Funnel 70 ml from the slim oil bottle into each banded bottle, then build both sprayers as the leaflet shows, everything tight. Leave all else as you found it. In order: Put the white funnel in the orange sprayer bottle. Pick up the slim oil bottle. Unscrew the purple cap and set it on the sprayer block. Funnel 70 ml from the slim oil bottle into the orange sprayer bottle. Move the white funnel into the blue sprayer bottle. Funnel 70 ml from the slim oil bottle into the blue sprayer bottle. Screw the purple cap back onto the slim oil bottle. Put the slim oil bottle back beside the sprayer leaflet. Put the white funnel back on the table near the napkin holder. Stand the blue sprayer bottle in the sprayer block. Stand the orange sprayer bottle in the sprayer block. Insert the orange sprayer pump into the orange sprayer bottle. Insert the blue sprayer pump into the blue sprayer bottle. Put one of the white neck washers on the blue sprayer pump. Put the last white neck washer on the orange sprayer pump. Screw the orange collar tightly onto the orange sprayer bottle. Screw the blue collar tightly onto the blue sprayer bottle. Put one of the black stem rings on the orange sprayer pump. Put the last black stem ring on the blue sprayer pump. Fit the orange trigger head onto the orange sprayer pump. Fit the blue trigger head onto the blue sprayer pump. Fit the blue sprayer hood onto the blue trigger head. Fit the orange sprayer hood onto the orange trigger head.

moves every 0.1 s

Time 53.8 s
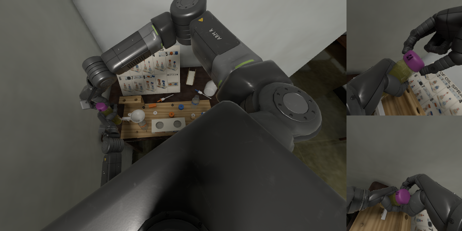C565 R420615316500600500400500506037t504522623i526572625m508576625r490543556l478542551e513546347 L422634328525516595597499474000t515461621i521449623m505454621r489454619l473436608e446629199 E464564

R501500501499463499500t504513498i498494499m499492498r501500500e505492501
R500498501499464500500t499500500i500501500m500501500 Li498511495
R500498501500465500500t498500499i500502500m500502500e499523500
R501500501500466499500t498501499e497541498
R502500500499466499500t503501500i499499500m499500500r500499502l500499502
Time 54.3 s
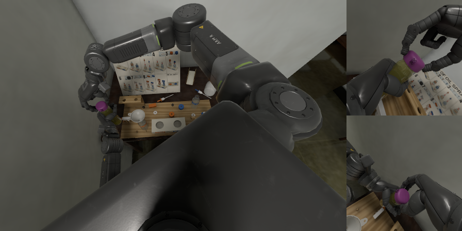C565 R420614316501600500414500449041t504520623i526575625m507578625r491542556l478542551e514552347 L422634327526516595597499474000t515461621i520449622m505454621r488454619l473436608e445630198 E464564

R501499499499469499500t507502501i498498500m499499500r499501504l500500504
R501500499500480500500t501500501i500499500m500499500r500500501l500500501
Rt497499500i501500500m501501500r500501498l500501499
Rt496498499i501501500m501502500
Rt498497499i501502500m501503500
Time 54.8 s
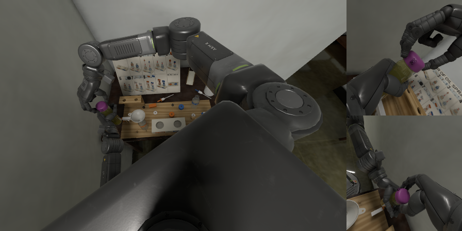C565 R420615316501600499429500430044t505518623i526576626m507579625r491543556l478542552e511559345 L422635327525516595597500474000t515461621i520449622m505454621r488454619l473436608e446630199 E464564

Rt499497500i500503500m500503500r500500499l500500499 Lt501482493r500501500
Rt500496500i500504500m500504500
Rt502496501m500502500r500499501l500499501
Rt506497501i499502500m499500500r500497503l501499502
Rt508499501i498500500m499498500r500498506l501498505
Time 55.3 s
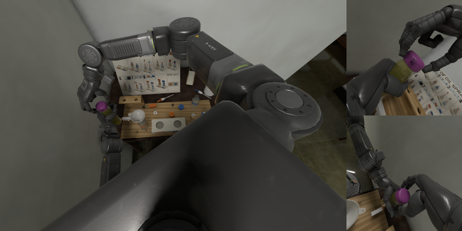C565 R420615316501600499428500430053t508513624i526581626m507582625r491541558l478541552e511559345 L422635327526516595597499474000t515461621i520449622m505454621r488454619l473436608e446629198 E464564

R501498499500504500500t507497501i498504500m499502500r499499504l501499503
R501498499500515500500t504494500i499507500m500506500l501498504
R501499499500526500500t502494500m500506500r499501504l501498503e512483507
R501500499500533500500t501496500
R501499499500536500500t501498500l500500502e510481505 Li500510496r500501500
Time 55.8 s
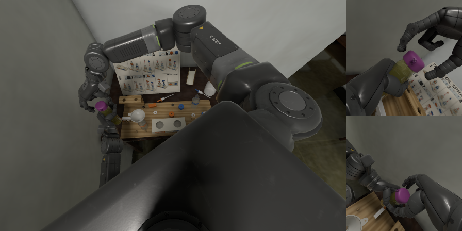C565 R420614316501600499409501459066t514507624i524587626m507587625r490541564l479538558e514553347 L422634327526516595597499474000t515461621i520449622m505454621r488454619l473436608e445629198 E464564

R501498498500537500500r500500502
R501498499500538500500
R501499499500539500500l500501501 Li499509496r500499500
R500499499500540501500r500499501
R500499498501546501500 Lr500501500
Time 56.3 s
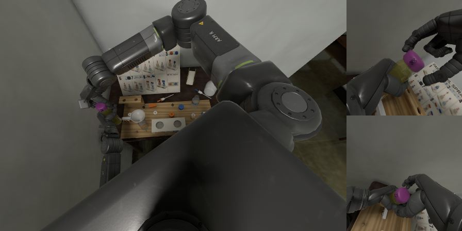C565 R420615316500600499403501523066t515506624i524587626m507587625r490540566l478539560e514549347 L422634327526516595597499474000t515460620i520449622m505454621r488452620l473436608e445629198 E464564

R500499499501552500500 Li500511496r501503499
R499498499500557500500e462506481
R500499499500558500500
R500499499501559500500 Li499509497r500502499l500501500
R501499498501560500500t500502500i500499500m500498500e456514467
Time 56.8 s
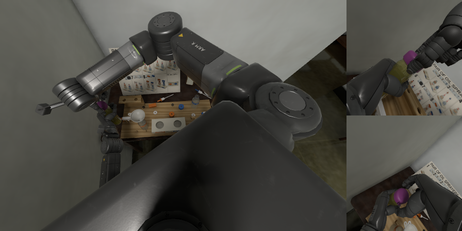C565 R420614316498600499463500593066t515506624i524587626m507587625r490540566l478539560e498553338 L422634327526516595597499474000t515460620i521448623m505454621r488453620l473436608e445629199 E464564

R501499499501560499500t500505500i500496500m500495500
R501499498500559499500
R501500498500550499500t500505500i500496500m500495500e470511468
R502500498500540499500t500506500i500494500m500494500e478501475
R502499500500523500500t500510500i500489500m500490500
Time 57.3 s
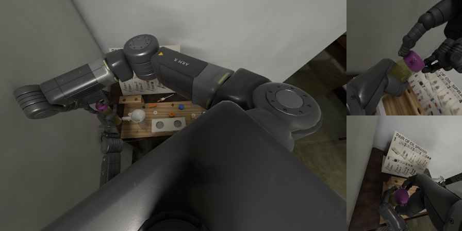C565 R420614316499600501544499590051t515514624i524580626m507579625r490540566l478539560e482559323 L422634327526516595597499474000t515460620i521448623m505454621r488453619l473437608e446630199 E464564

R502499500500510500500t500504500i500495500m500495500
Rt500503500i500494500m500495500
Rt501507499i499496499m500497499r500500499
Rt502522495i498488497m499490497r500500497l501500498
Rt504536489i498482495m499484494
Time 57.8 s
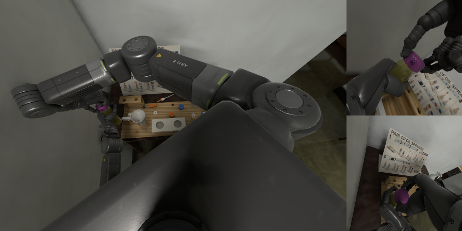C565 R420615316499600501548499588039t514519624i524574625m506573625r490540565l479539559e480559322 L422634327526515595597499474000t515460620i521448623m505454621r488453619l473436608e446629199 E464564

Rt504535489r500500497l501500497 Lt501483494r500501500l501502500
Ri498481495m500483494r500500497
Rt503531491i498482496m500485495r500500497l501500498
Rt503526493i498485497m500487497r500500497l501500498 Lr500501500
Rt502522495i498488498m499490498r500500497l500500498
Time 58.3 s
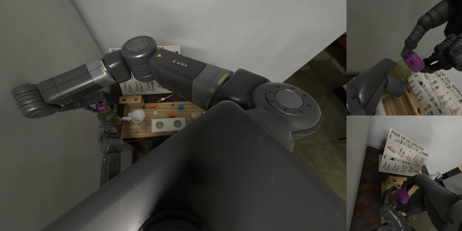C565 R420615316499600501548499588039t514519624i524574625m507573625r490540561l479539555e480559322 L422635327526516595597499474000t515461621i521448623m505454621r488453620l473437609e446629199 E464564

Rt502517496i498491498m499492498l500500498 Lr500499500
Rt502512498i499493499m500494499r500501497l500500498
R501499500500494500500t501507499i500495499m500496499l500501498
R501499500500483500500t501509499i500494499e507493510 Lr500503499
R502499500500468500500t501513498i499493499m500495498r500501499l500501499
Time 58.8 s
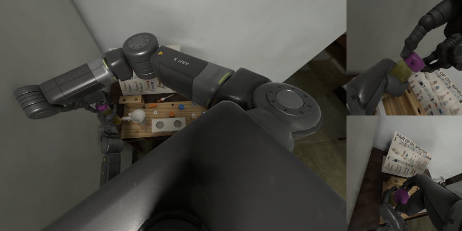C565 R420614316499600501534499594040t515518624i524574625m506573625r490541557l478540552e482558323 L422635327526515595597499474000t515461621i521448623m505454621r488453620l473437609e446629199 E464564

R502499500500454500500t501518497i499490499m500493498r500501499l500501499
R502498500500446500500t501520496i499490498m500492498 Lr500500501
R502498500499442500500i499489498r500501499l500501499e540494535
R502499500499442500500t500518497r500501499 Lr500499501
R502499499499441500500t500516497i499490498r499502499
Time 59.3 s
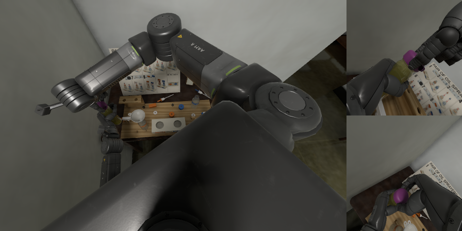C565 R420614316499600500446500584039t516519624i524574626m506573625r490542556l478542551e497554338 L422634327526515595597499474000t516461621i521448623m505454621r487451621l473437609e446629198 E464564

R502499499500440500500t499515497m500493498e545492527
R502499499500441500500t499514497i499491498
R502499499499445500500t499513497m500494498
R501499499499452500500t500512498e523491510
R501499499499458500500t500514498m500492498
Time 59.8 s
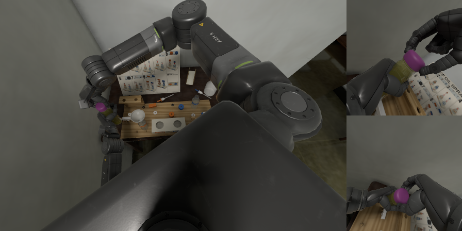C565 R420614316500600500400500508040t514520624i524575625m506574625r489543556l478542551e514550347 L422634327525515596597500474000t516461621i521448623m505454621r487451621l473437609e447630198 E464564

R501499499499460499500t501517496i499488498m500490497 Lt500483494i499510496r500501499
R501499499499461499500
R500500499499462499500 Lr501502499
R501500499499463499500t501515497i499489498m500491498 Lr501503499
R501499499499465499500
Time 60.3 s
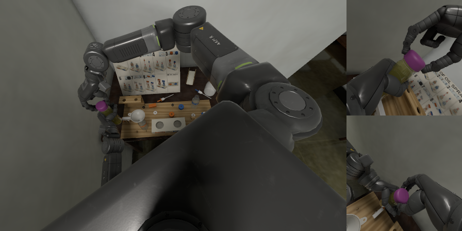C565 R420614316500600500415500447039t514520624i524574625m506573625r489543556l478542551e514553347 L422634327525515596597500474000t515461621i521449623m505454621r488452620l473437609e447630199 E464564

R502499498499471499500t501509498i499494499m500495499
R502499498499482499500t500502500i500499500m500499500
Rt500499500i500501500m500501500
Rt500499500i500502500m500502500
R502500498t500498500i500502500m500502500
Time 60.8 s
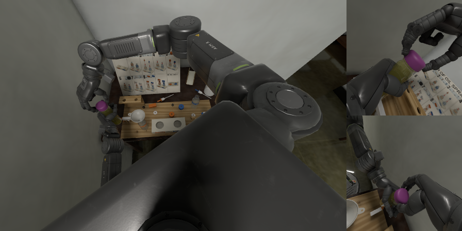C565 R420614316500600500429500430044t514518624i524577625m506576625r489543556l478542551e511558345 L422634327525516596597500475000t515461621i521449623m505454621r488453620l473437609e447630199 E464564

Rt500497500i500502500m500502500
Rt501495500i500504500m500504500r500498502l500499502
Rm501504500r500499504l500499503 Li500508497r500502499
Rt501498500i500502500m501504500r500498507l501498506
Rm500501500l501499504
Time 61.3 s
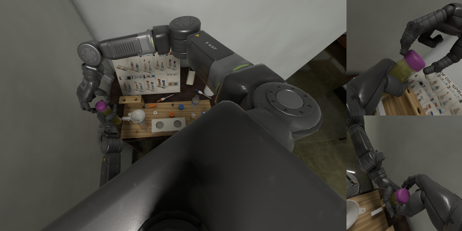C565 R420614316501600499428500430053t515513624i524581625m507582625r490541561l478540555e511558345 L422634327526516595597499474000t515461621i522448623m505454621r488453620l473437609e446629198 E464564

R501499499500505500500t500496500i500503500m500503500r500500504
R501499499500516500500t500493500i500507500m500506500r500500502l500500502
R501499499500527500500r500500502e512481507
R501498500500533500500
R501498499500536500500r500500502l501500501e508480504
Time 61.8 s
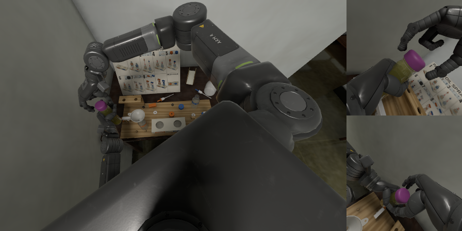C565 R420613316501600499408501460066t514507624i524587625m507587625r490541565l478540558e514552347 L422634327526516595597499474000t515461621i522448623m505454621r488453620l473437609e445629198 E464564

R501498498500537500500
R501499498500538500500r500499501
R501500499500539500500l500499501
R500499499500541501500
R500498499501546501500
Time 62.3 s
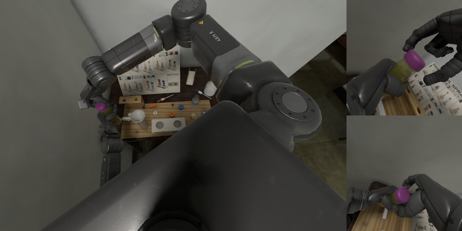C565 R420614316500600499403500525066t515506624i524588625m507587625r490540566l478539559e514549347 L422635327526516595597499474000t515461621i522448623m505454621r488453620l473437609e446629199 E464564

R500498499501553500500e471506487
R500498499501557500500
R499498499501559500500e458508476
R500499499501560500500
R500500498500560500500t500503500i500497500m500497500e456512467
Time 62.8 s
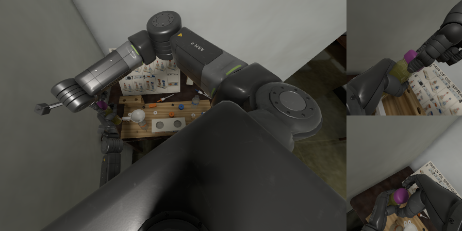C565 R420614316498600500465500594066t515506624i524588625m507587625r490540566l478539560e497553338 L422634327526516595597499474000t515461621i522448623m505454621r488453620l473437609e446629199 E464564

R501500499500560500500t500505500i500495500m500495500
R501499498500558499500t500505500m500495500
R502499498500550499500t500505500i500495500m500495500e470513468
R502500498500538499500t500507500i500493500m500493500e479503476
R502499500500521500500t500510500i499490500m500495500
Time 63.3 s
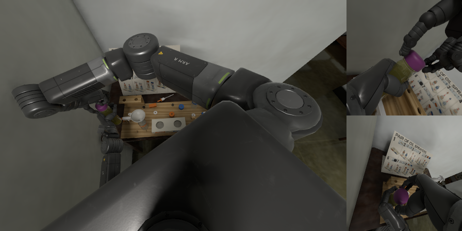C565 R420614316499600501544500590049t515515624i524579625m506579626r490540566l478539560e482558323 L422634327526516595597499474000t515461621i522448623m505454621r488453620l473437609e446629199 E464564

R502499500t500504500i500495500m500495500
R502499500500501500500t500499500i500495500m500495500
Rt501512498i499494499m500493498r500500499l501500499
Rt503528493i498487497m499488496r500500497l501500497
R501499499500498500500t504539487i498482495m499484494
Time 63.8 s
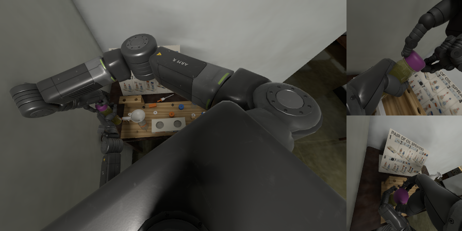C565 R420614316499600501547500588039t514519624i524574625m506573625r490540564l479539558e480558322 L422634327526516595597499474000t515461621i522448623m505454621r488453620l473437609e446629199 E464564

R501499500500488500500t504536489m499486495r500500497l501501497
R501499500500475500500i498480495m500484495r500500497l501501497
R502498501500460500500t503527493i498483497m500487497e520486524
R502498501500448500500t502519496i499488498m501492498r500500497l500500498
R502499500500442500500t501514498i499491499m501495499r500501497l500500498e535491533
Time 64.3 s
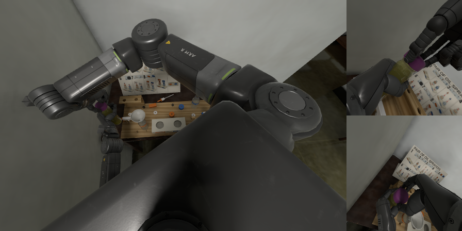C565 R420614316499600501490499600039t515519624i524574626m506572625r490540560l479540554e488554330 L422634327526515595597499474000t515461621i522448623m505454621r488453620l473437609e446629199 E464564

R502499500500441500500t500510499i499493499m501497499l500500498
R502499499499441499500t500507499i499494499m500498499r500501497l500501498
R502498499500441499500i499494499r500501498
R502499499499441500500t500508499i499493499m500496499r500501499l500501499
R502499499499443500500t500512498i499490499m500494499r500502499l500501500e537494518
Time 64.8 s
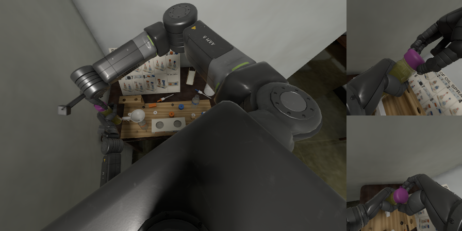C565 R420613316500600500411500546040t515519624i524576626m506574625r490541557l478541551e508551344 L422634327526515595597500474000t515461621i522448623m505454621r488453620l473437609e446629198 E464564

R501499499499449500500t501519496i499487498m500490498
R501500499499455500500t501519495i499486497m500490497
R501500499499459500500t502518496
R501500499499462499500t502515497i499489498m500492498l500500499
R501499499499462499500t502514497
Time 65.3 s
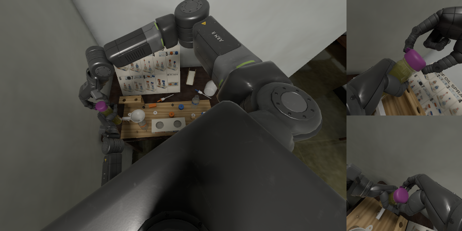C565 R420613316500600500403500474039t515520624i524575626m506573625r490543556l478542551e516550348 L422634327525515596597500474000t515461621i522448623m505454621r488453620l473437609e447630199 E464564

R501500498499462499500m500493498
R501500498499464499500
R501499498499467499500t501514497
R502495498499478498500
R502491497499490498500t501515497
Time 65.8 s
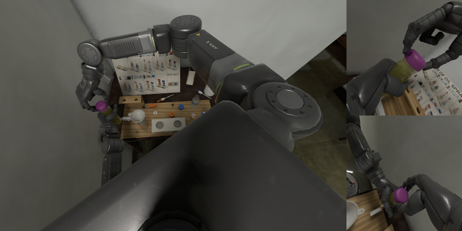C565 R420613317500600500428500431039t514520624i524575626m506573625r490543556l478541551e512558345 L423634327525515596597500474000t515461621i522448623m505454621r488453620l473437609e447630199 E464564

R502484498
R502479497e499487501
R502481497e499487501
R501485497t503513498
Ri500497499m500497499r500501499
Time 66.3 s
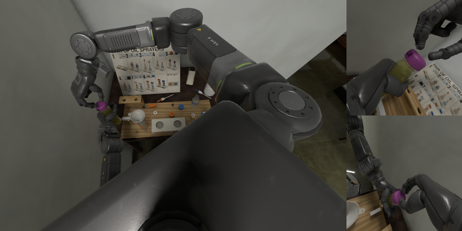C565 R420607316501600500428501430018t515533622i523565624m506567623r490543556l478541551e511554346 L422634327525516595597500474000t516461621i522448623m505454621r488453620l473437609e446629199 E464564

Rt500489503i501507502m500505502r500497510l501498509
Rr500497510
Ri500505501
Rt500497500i500501500l500500502
Rt500501500i500498500m500499500
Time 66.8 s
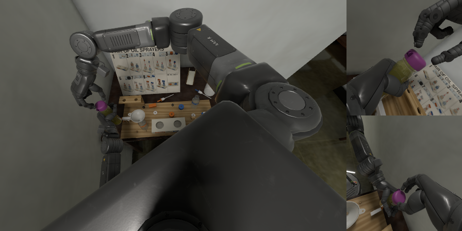C565 R420607316502600499428501431035t515522625i524572626m506572625r490540566l479539559e511554346 L422634327526516595597499474000t516461621i522448623m505454621r488453620l473437609e445629198 E464564

R501499499500507500500t500496500i500504500m500504500
R501499499500517500500t500490500i500510500m500510500
R501498499500527500500t500485500i500515500m500515500
R501498499500532500500
R500498499501535500500e506472502
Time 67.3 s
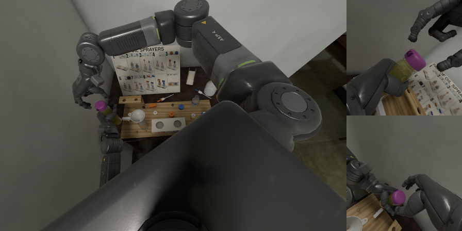C565 R420607316502600499408501461063t515508625i524586626m506586625r490540566l478539559e515549347 L422634327526516595597499474000t516461621i522448623m505454621r488453620l473437609e445629198 E464564

R500498499500536500500
R500498499500535500500
R500498498500536499500t500499500
R499499499500536499500
R499498499500536500500
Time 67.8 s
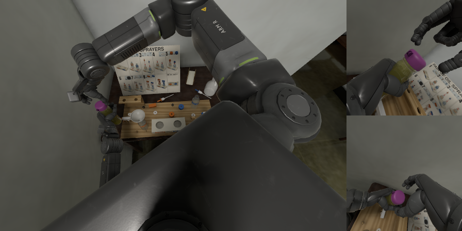C565 R420606316502600498402502520065t515506625i524587626m506587625r490540566l479539559e513540346 L422634327526516595597499474000t516461621i522448623m505454621r488453620l473437609e445629198 E464564

R500499500500536500500e483495492
R500498499500536500500
R500499499500536499500
R500499498500535499500
R500499499501534499500e473500484
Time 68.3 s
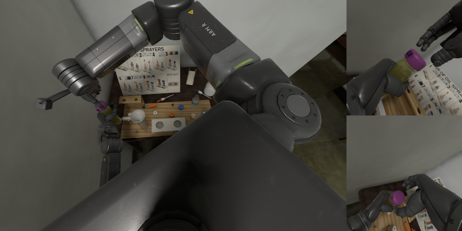C565 R419606316501600497430503572066t515506625i524587626m506587625r490540566l479539559e503539342 L422635327526516595597499474000t516461621i522448623m505454621r488453620l473437609e445629199 E464564

R500499499501531499500
R500503499501523500500
R501511499500512500500
R501517500 Lt501482493r501503498l502502499
R501519500e496508498
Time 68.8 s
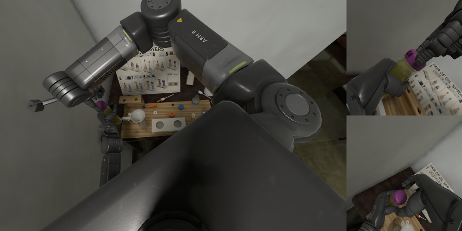C565 R419611316501600498452503588066t515506625i524587626m506587625r490540566l479539559e496542337 L422634327526516595597499474000t516460621i522448623m505454621r488454619l474438608e446629199 E464564

R501514500 L501499500
Rt500499500i500501500m500499500
Rt500504500i500496500m500495500 Ll501500500
R501499499i500497500
Ri500497500m500495500
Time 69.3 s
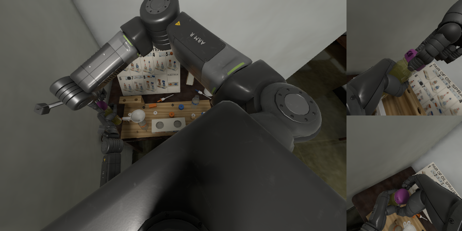C565 R419614316501600498452503588059t515509625i524584626m506582625r490540566l479539559e495543337 L422635327526516595597499474000t516460620i522448623m505454621r489454619l474438608e446629199 E464564

Rt500503500i500496500m500495500
Rt500503500m500495500
Rt500503500i500496500m500495500
Rt500504500i500495500m500495500
Rt500504500i500495500m500495500
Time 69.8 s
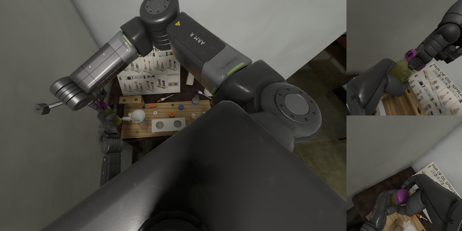C565 R419614316501600498452503587048t515514625i524578626m506576626r490540566l479539559e495543337 L422635327526516595597499474000t516460620i522448623m505454621r489454619l474437608e446630199 E464564

Rt500504500i500494500m501500500
Rt500505500i500494500
Rt500505500i500493500
Rt500501500i500499500
Rt501515497i499491498m499492498r500500499l500500499
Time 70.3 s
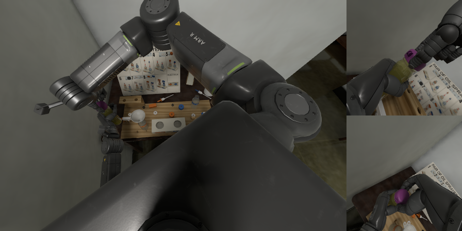C565 R419614316501600498452503588043t515517625i524574626m507576626r490540566l478539559e495543337 L422635327526515595597500474000t516460620i522448623m505454621r489454619l474437608e446630199 E464564

Rt502530491i498483495m499485495r500500497l501500497
Rt504539486i498478493m499480493 Lr500501500l500499500
Rt503534489i498480494m500484494r500500497
R501499500500494500500t502526493i498484496m500488496r500500497l501500498
R501499500500484500500l500500498
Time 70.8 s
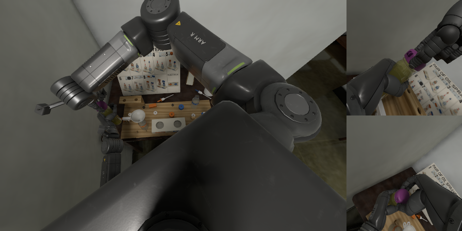C565 R419614316501600498447503585039t515519624i525573625m506574625r490540562l479539556e496543337 L422635327526516595597499474000t516460620i522448623m505454621r489454619l474436608e446630199 E464564

R502499500500477500500t502530491i497483496m500486496r500500497l500500498
R502499500500475500500t502527493i497485496m500488497r500500497l500500498
R502499500500474500500l500501498e517496510
R501499500500474501500t503528492i498483496m500487496r500501498l500501498
R501498500500475501500l500501498
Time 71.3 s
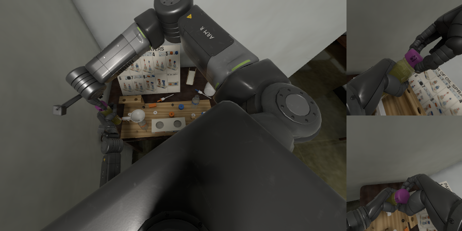C565 R419614316502600499417502555039t515519624i524573626m506574625r490540558l479540552e503541342 L422634327526516595597499474000t516460620i522448623m505454621r488453619l474436608e446629199 E464564

R501498500499475500500t503532490i498481495m500485495r500501498
R501499499499471500500t504536488i497479494m499483494r499501499l500501499e515495507
R501500499500465500500t503532490i497481495m499485495r499501499e513488505
R501499500500460500500t504537487i497478494m499482494r499502499
R501499500500461500500m500482494
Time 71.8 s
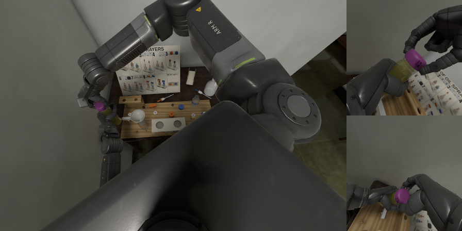C565 R419614316503600500400503502038t515520624i525573626m505574625r490542556l478541551e510538345 L422634327526516595597500474000t516460620i522448623m505454621r488453619l474436608e446629199 E464564

R501498500499464501500
R501498500500466501500
R500499500500464500500e503537503
R500499500500461500500e498552499
R501499500500458500500e491556493
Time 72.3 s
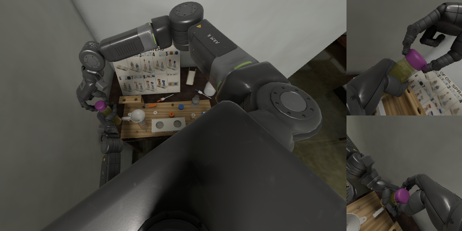C565 R419614316503600501417503444038t515520624i525572626m506573625r490543556l478541551e512551346 L422634327526516595597499474000t516460620i522448623m505454621r488453619l474436608e445630198 E464564

R501499500500453500500
R501500499500447500500t504534489i497480494m500484494
R500499499500443500500t502516497i498491498m500493498
R500499499500442501500t500499500i500501500m500500501
R500498499500448501500m500501500
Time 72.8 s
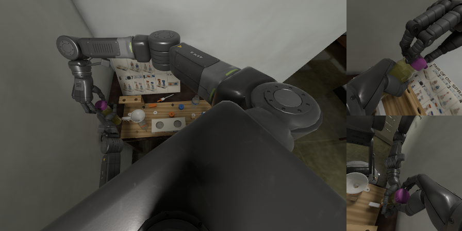C565 R419613316500600501493501400041t515518624i525574626m506575626r490543556l478541551e495562335 L422634327526516595597499474000t516460620i522448623m505454621r488453619l474436608e445629198 E464564

R501498499501458500500
R501495499502473500500t500502500i499499500r500499502l500499502
R502491500t501510499i498495499m500495499r500498509l501498508
R502485501t501520496i498490498m500491498r500498506l501498505
R502481501t502529492i498485496m500486496r500500501l501500501
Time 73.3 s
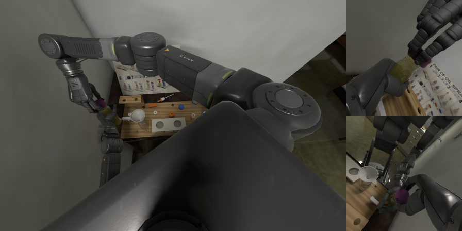C565 R419610316500600502524502403040t515519624i524573625m506574625r490540563l479539557e485559327 L422634327526516595597499474000t516460620i522448623m505454621r488453619l474436608e445629198 E464564

R501484500t502529492
R501491499t502526493i498486497r500500497l501501498e498492501
Rt502524494i498488498m500488497r500501497l500501498
Rt502522495i498489498m500490497l500500498
R501499500500500500500t502519496i499490498m500491498r500501497l500500498
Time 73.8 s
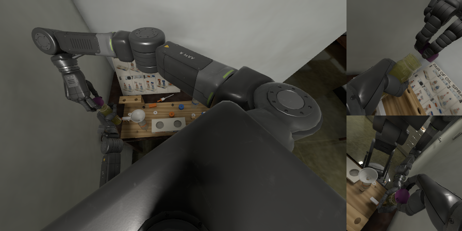C565 R419607316500600503524503403039t515520624i524573625m506574625r490542558l478541553e485556327 L422634327526516595597499474000t516460620i522448623m505454621r488453619l474436608e446629199 E464564

Rt501516497i499491498m500492498l500501498
Rt501514498i499492499m500493499r500501498
R505497499500499500500t501513498i499493499l500501499
R516493499500498500500m500494499e517493516
R531490499500496500500t501512498i499494499e530492528
